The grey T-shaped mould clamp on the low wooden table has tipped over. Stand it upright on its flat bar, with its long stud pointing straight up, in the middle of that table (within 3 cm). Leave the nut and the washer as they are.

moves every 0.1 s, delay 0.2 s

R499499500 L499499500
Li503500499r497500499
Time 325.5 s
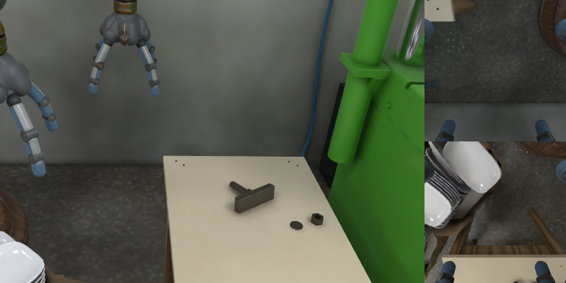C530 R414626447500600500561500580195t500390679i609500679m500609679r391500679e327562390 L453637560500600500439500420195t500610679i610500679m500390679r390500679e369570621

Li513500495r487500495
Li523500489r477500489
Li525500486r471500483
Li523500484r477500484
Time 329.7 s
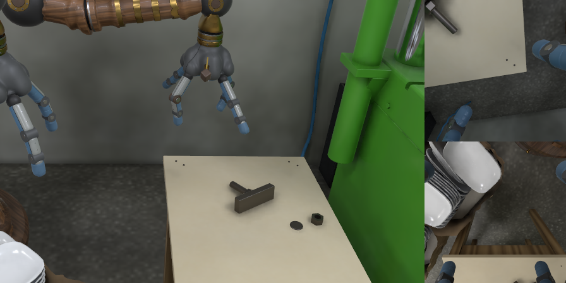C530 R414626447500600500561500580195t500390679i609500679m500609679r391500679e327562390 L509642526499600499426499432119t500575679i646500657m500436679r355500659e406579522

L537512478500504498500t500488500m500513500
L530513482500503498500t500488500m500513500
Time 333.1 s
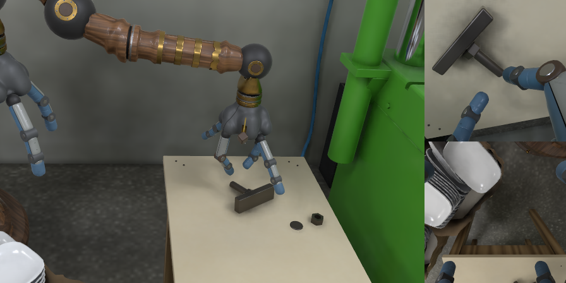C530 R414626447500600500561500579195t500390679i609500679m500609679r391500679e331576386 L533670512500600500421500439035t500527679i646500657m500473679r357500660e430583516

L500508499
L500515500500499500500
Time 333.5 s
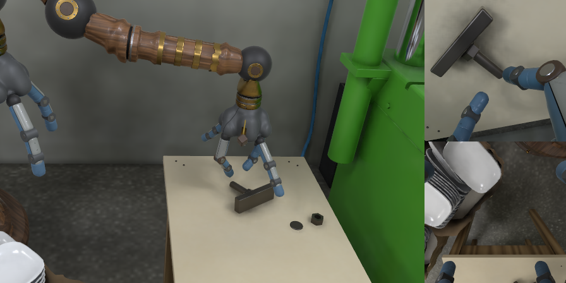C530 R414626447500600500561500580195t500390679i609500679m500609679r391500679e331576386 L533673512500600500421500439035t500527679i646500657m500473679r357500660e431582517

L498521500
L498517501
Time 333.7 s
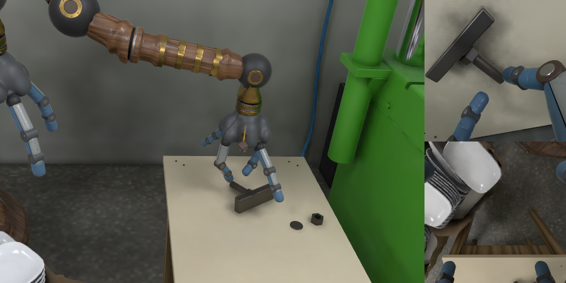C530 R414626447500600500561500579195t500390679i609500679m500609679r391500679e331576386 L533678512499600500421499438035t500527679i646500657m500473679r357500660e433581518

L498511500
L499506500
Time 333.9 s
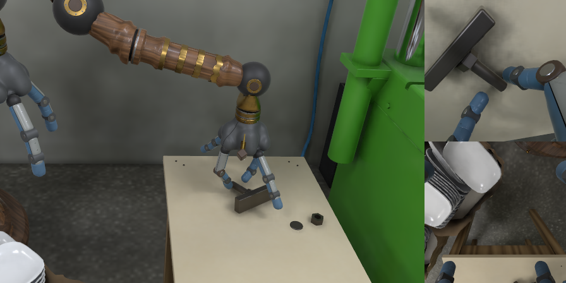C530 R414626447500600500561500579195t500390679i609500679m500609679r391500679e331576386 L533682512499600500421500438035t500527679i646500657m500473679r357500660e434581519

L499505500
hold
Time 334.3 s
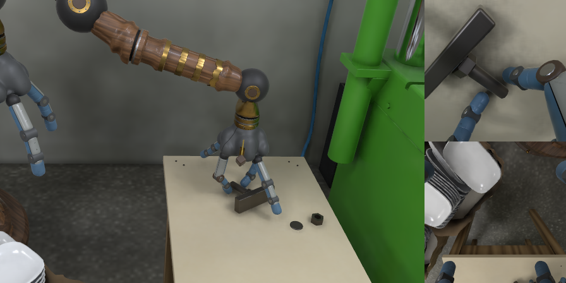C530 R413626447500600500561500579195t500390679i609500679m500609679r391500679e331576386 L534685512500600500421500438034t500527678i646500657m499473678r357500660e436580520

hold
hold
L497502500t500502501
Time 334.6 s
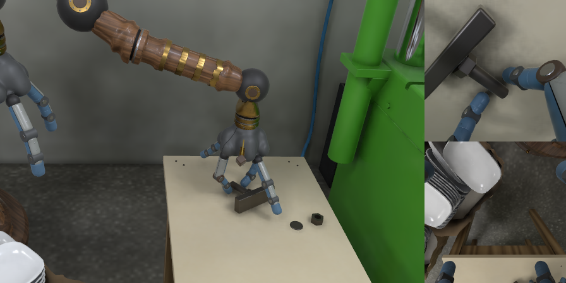C530 R413626447500600500561500580195t500390679i609500679m500609679r391500679e331576386 L534685512500600500421499438034t500527678i646500657m499473678r357500660e436580520

L497500499m501497502
hold
Lt500502502
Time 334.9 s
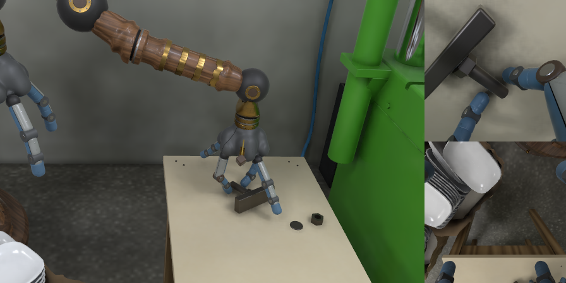C530 R414626447500600500561500579195t500390679i609500679m500609679r391500679e331576386 L533685512500600500421500438034t500527678i646500657m500473678r357500660e435580520

Lm502497502
Lt500499501m501501501r497500497
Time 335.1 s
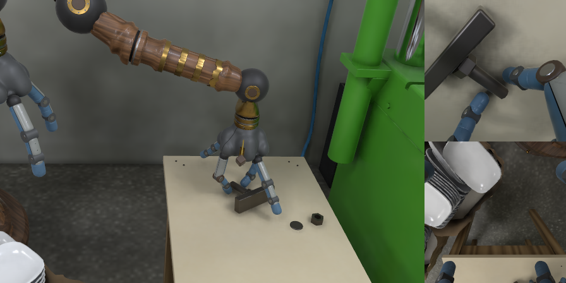C530 R414626447500600500561500580195t500390679i609500679m500609679r391500679e331576386 L533685512500600500421500438035t500527678i646500657m499473679r357500660e435580520

Lt500495500m501505500
Lt500494500m501506500
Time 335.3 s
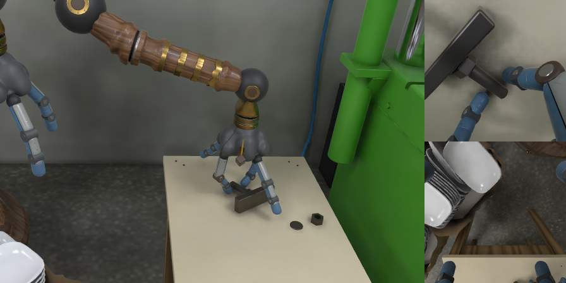C530 R414626447500600500561500579195t500390679i609500679m500609679r391500679e331576386 L533685512500600500421500438035t500527679i646500657m499472679r357500660e435580519

Lt500494500m500506500
Lt500495500m500505500
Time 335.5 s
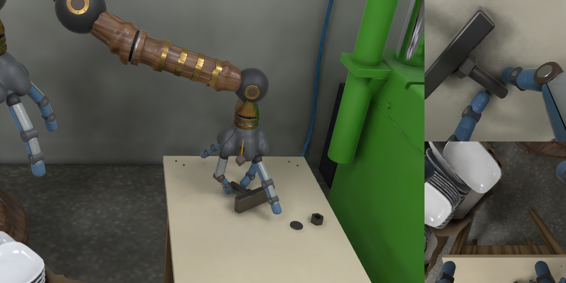C530 R414626447500600500561500579195t500390679i609500679m500609679r391500679e331576386 L533685512500600500421500438030t500524679i646500657m500475679r358500661e435580519

Lt500495500m500505500
Lt500494500m500506500
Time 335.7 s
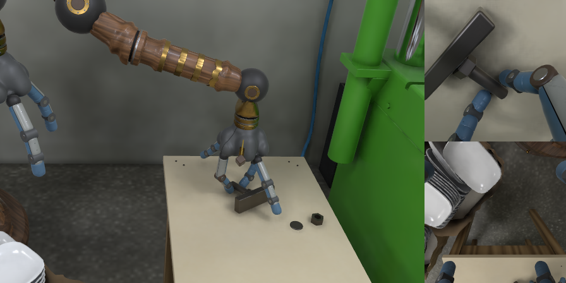C530 R414626447500600500561500579195t500390679i609500679m500609679r391500679e331576386 L533685511500600500421500438021t500520679i646500657m500479679r358500661e435580519

Lt500495500m500505500
Lt500499499m500502499
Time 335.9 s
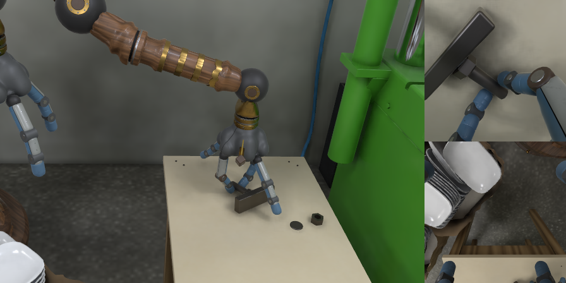C530 R414626447500600500561500579195t500390679i609500679m500609679r391500679e331576386 L533685511500600500421500438017t500517679i646500657m500481679r358500661e435580519

Lt500496497i498500502m500506496r497500498
Lt500493495i493500506m500510493r501500501
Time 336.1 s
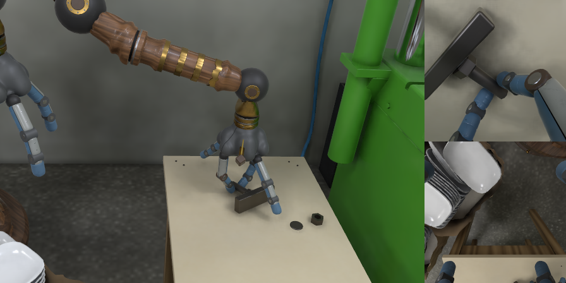C530 R414626447500600500561500579195t500390679i609500679m500609679r391500679e331576386 L533685511500600500421500438015t500516680i646500657m500482680r358500661e435580519

Lt500491495m500512493r506500505
Lt500492496i492500506r508500506
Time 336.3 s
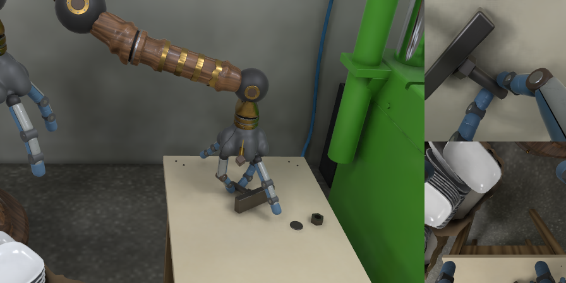C530 R414626447500600500561500579195t500390679i609500679m500609679r391500679e331576386 L533685511500600500421500438014t500516679i644500659m500483679r357500660e435580519

Li492500506r509500507
Li492500506r508500505
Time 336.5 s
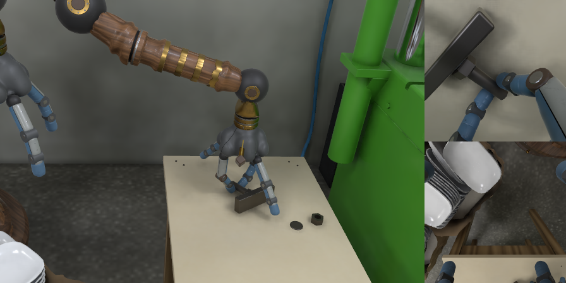C530 R414626447500600500561500579195t500390679i609500679m500609679r391500679e331576386 L533685511500600500421500438013t500516678i640500662m500483678r360500663e435580519

Li492500505r508500505
Li492500505r507500505
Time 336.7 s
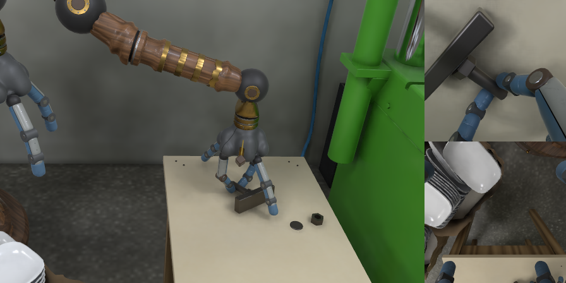C530 R414626447500600500561500579195t500390679i609500679m500609679r391500679e331576386 L533685511500600500421500438013t500516678i635500667m500483678r367500668e435580520

L498500501i492500505r508500505
L498497501i492500505
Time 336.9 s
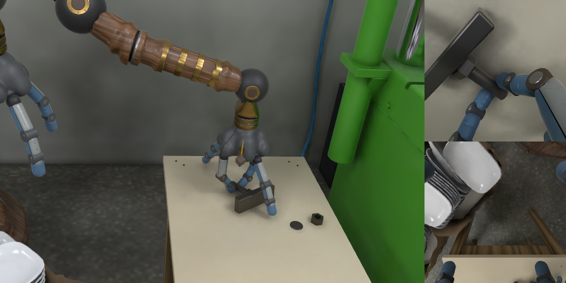C530 R414626447500600500561500579195t500390679i609500679m500609679r391500679e331576386 L533685511500600500421500438013t500516678i629500670m500483678r371500671e435580520

L499494500i491500505r501500500
L500487498499500499500i493500504r501500500
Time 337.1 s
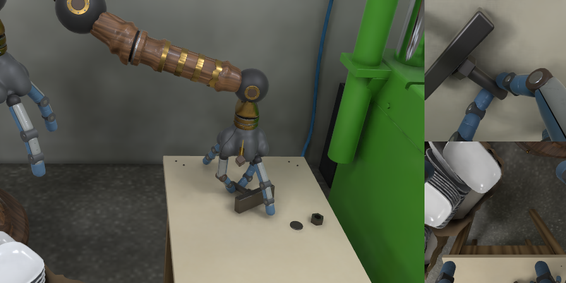C530 R414626447500600500561500579195t500390679i609500679m500609679r391500679e331576386 L533685512500600500421500438013t500516678i625500672m500483678r376500674e434581519

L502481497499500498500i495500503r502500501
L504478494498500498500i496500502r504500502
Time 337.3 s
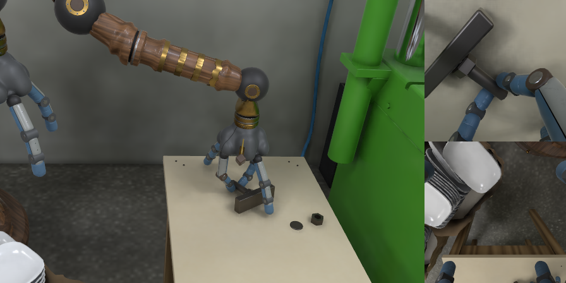C530 R414626447500600500561500580195t500390679i609500679m500609679r391500679e331576386 L533684511500600500421500438013t500516679i621500675m500483678r376500674e434581519

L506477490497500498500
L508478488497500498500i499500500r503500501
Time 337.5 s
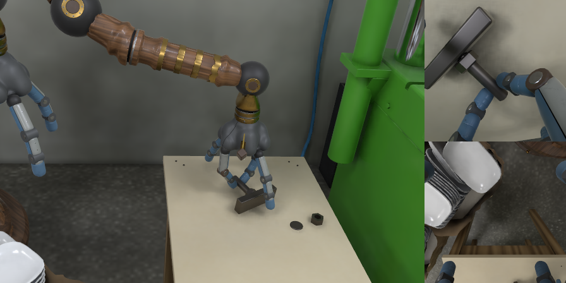C530 R414626447500600500561500580195t500390679i609500679m500609679r391500679e331576386 L534680510501600499421500438013t500516679i619500676m500483678r377500674e432582518

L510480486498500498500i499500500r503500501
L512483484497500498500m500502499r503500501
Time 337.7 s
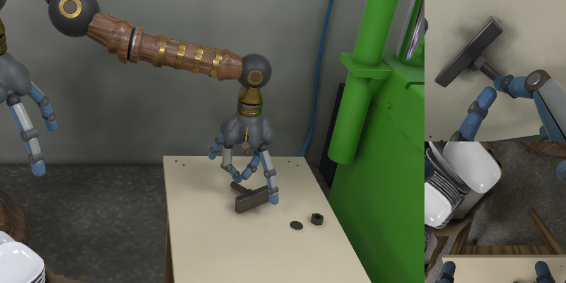C530 R414626447500600500561500579195t500390679i609500679m500609679r391500679e331576386 L536675508503600496421500438000t500510675i616500677m500491674r379500675e432582517

L512486482497500497500t500502504i530500480m500495506r473500482
L513489482497500497500
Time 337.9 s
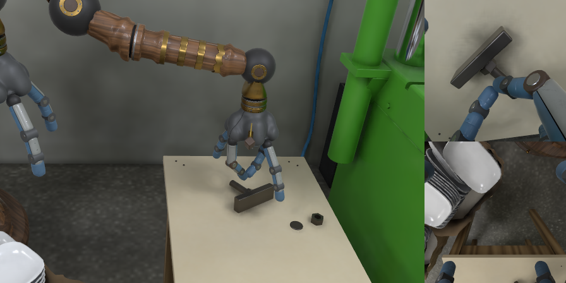C530 R414626447500600500561500579195t500390679i609500679m500609679r391500679e331576386 L539671505505600495421500438000t500509675i616500677m500492673r382500676e432580515

L513493481496500497500t500510503i518500488m500489505r482500489
L514496483496500497500t500514500i509500493m500487501r492500493
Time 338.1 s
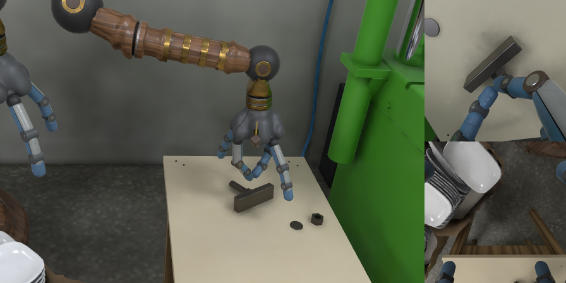C530 R414626447500600500561500579195t500390679i609500679m500609679r391500679e331576386 L542668500507599492421500438001t500510677i629500670m500490676r369500669e434578514

L511498484497500498500t500513500m500488500
L508499488498500498500
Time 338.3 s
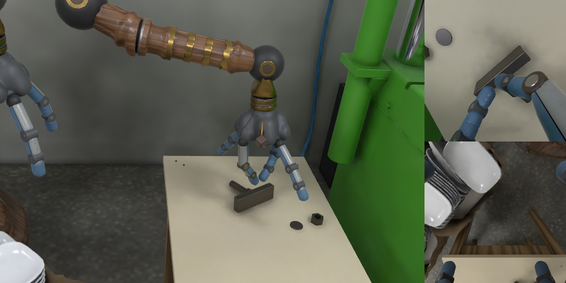C530 R414626447500600500561500579195t500390679i609500679m500609679r391500679e331576386 L545667496508599489421500438010t500515679i641500661m500485679r358500661e436576514

L504500493498500498500i501500499
L501499497m500498500
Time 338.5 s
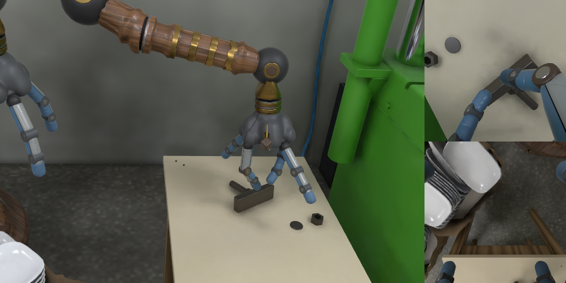C530 R414626447500600500561500579195t500390679i609500679m500609679r391500679e331576386 L548668493510599487421500438029t500525679i646500658m500476679r355500658e440572514

hold
Li502500498
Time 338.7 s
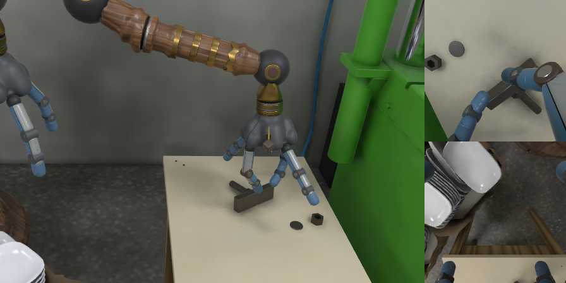C530 R414626447500600500561500579195t500390679i609500679m500609679r391500679e331576386 L549668492510599486421500438031t500525679i645500658m500475679r354500658e440572514

hold
L498499501t500502500m500498500
L495499504501500501500
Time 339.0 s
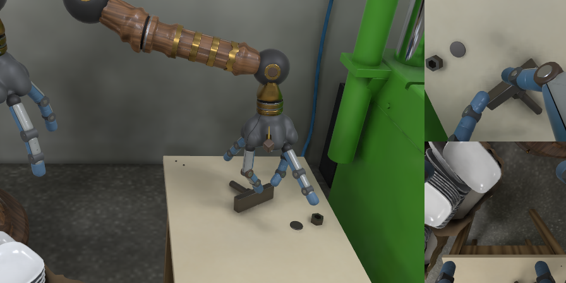C530 R414626447500600500561500579195t500390679i609500679m500609679r391500679e331576386 L549668492511598486421500438031t500525679i644500660m500474679r354500658e440572514

L491499509502500502500
L486500517504500503500
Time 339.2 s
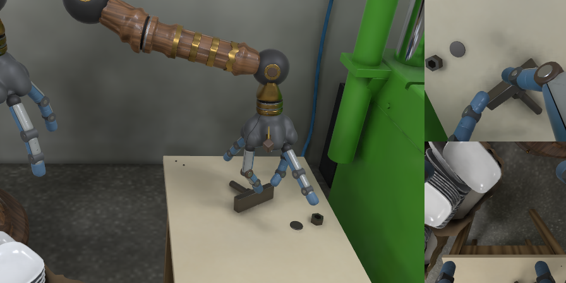C530 R414626447500600500561500579195t500390679i609500679m500609679r391500679e331576386 L548668492510599486421500438033t500526679i644500660m500474679r354500658e440572514

L481502523506500504500
L479504525507500504500
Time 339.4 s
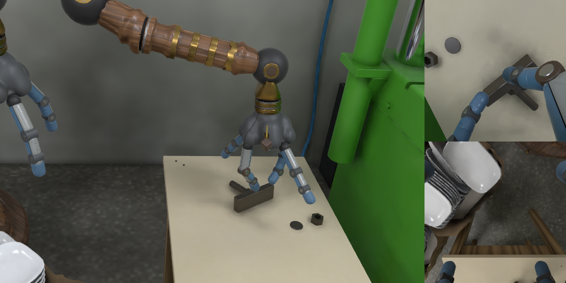C530 R414626447500600500561500579195t500390679i609500679m500609679r391500679e331576386 L545668496508599489421500438035t500527679i644500660m500473679r354500658e438574514

L479506524506500505500
L481510522505500504500
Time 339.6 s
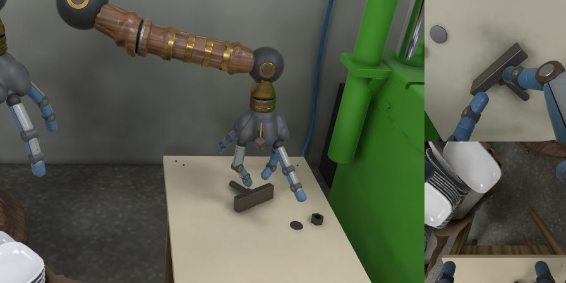C530 R414626447500600500561500579195t500390679i609500679m500609679r391500679e331576386 L541669502505600494421501438035t500527679i644500660m500473679r354500658e435578514

L483516521504500503500
L488523514
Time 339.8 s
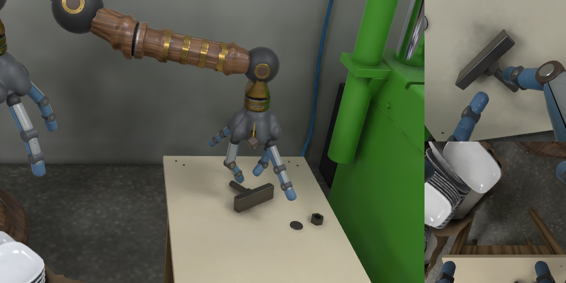C530 R414626447500600500561500579195t500390679i609500679m500609679r391500679e331576386 L537671507502600498421500438035t500527679i644500660m500473679r354500658e433580516

L493527508501500501500
L496523503
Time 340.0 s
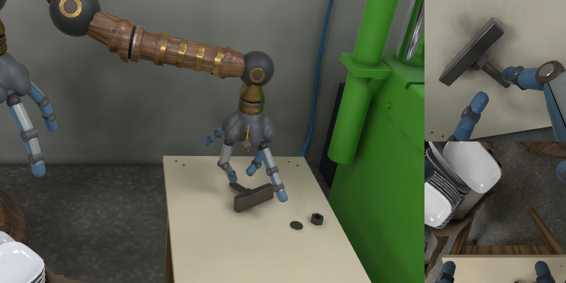C530 R414626447500600500561500579195t500390679i609500679m500609679r391500679e331576386 L535675510501600499421500439035t500527679i644500660m500473679r354500658e432581517

L498515501
L499508500
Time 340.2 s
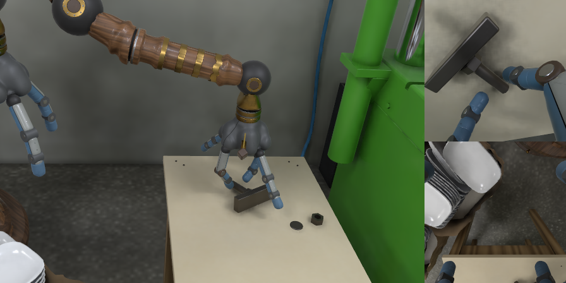C530 R414626447500600500561500579195t500390679i609500679m500609679r391500679e331576386 L534682511500600500421500439035t500527679i644500660m500473679r354500658e434581519

L499504500
hold
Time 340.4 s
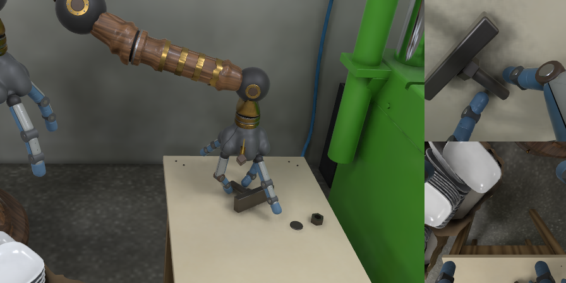C530 R414626447500600500561500579195t500390679i609500679m500609679r391500679e331576386 L534684511500600500421500438035t500527679i644500660m500473679r354500658e434581520

Lt500501500
hold
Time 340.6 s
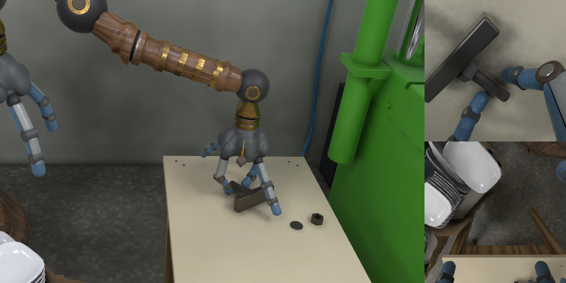C530 R414626447500600500561500579195t500390679i609500679m500609679r391500679e331576386 L534685511500600500421500438035t500527679i644500660m500473679r354500658e435580520

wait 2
Lm500499500
L499499500
Lt500498500i502500498m500502500
Lt500496500m500504500
hold
Lt500496500m500505500
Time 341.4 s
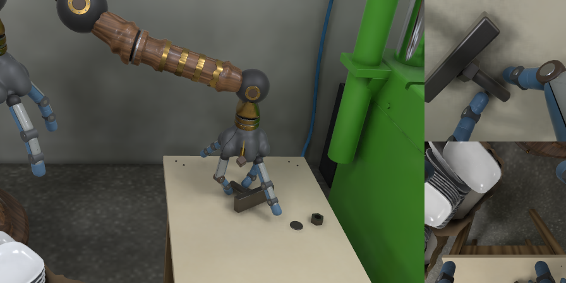C530 R414626447500600500561500579195t500390679i609500679m500609679r391500679e331576386 L534685511500600500421500439034t500527679i644500660m500473679r354500658e435580520

Lt500496500m500504500
Lt500496500m500504500
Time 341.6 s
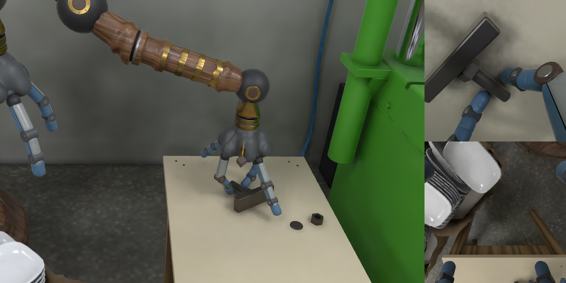C530 R414626447500600500561500579195t500390679i609500679m500609679r391500679e331576386 L534685511500600500421500439029t500524679i643500660m500475679r354500658e435580520

Lt500496500m500505500
Lt500496500
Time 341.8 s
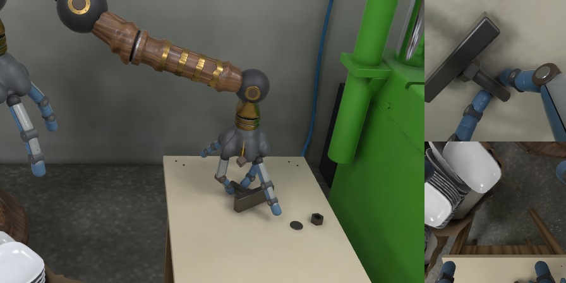C530 R414626447500600500561500579195t500390679i609500679m500609679r391500679e331576386 L534685511500600500421500439023t500521679i643500660m500478679r354500658e435580520

Lt500496500m500505500
Lt500496500m500505500
